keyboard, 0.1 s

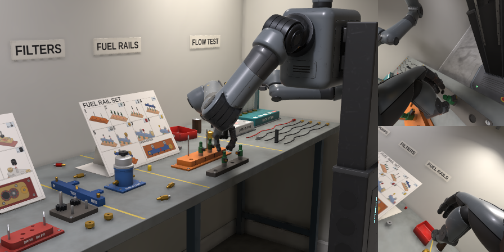R 182 309 2038, -56 78 27, -71 -62 33, 40, tips 17 18 123, 26 75 125, 6 75 125, -13 40 67. L 135 452 1699, 0 100 1, -88 0 -47, 30, tips 17 -24 123, 26 -70 125, 6 -70 125, -13 -40 67. Base. Camera 544, 0 21 98, 100 0 0

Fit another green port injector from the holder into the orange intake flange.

R> x1 L> f4 s1
